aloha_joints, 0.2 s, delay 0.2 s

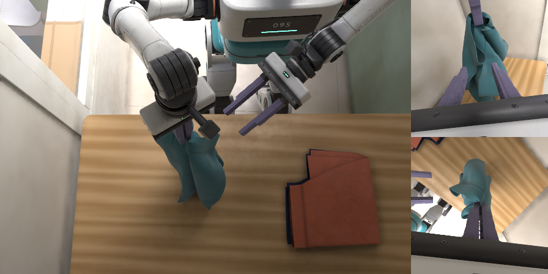R joints 145 29 -113 56 -56 116 -3, 474 -275 443, 11 0 -99, 48 -88 5, 3. L joints 165 9 -131 117 -20 -8 -8, 426 -150 380, 50 -78 -37, -86 -49 -14, 53. Torso joints 267. Base. Camera 673 -240 1193, -25 2 -97, 6 100 0
[2.877, 0.161, -2.289, 2.048, -0.357, -0.133, -0.141, 0.41, 2.532, 0.508, -1.975, 0.983, -0.981, 2.019, -0.046, 0.03, 0.267, 0.000, 0.000, 0.000]

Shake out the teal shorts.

[2.949, -0.031, -2.278, 2.003, 0.135, -0.243, -0.429, 0.41, 2.533, 0.508, -1.974, 0.982, -0.981, 2.018, -0.045, 0.02, 0.267, 0.000, 0.000, 0.000]
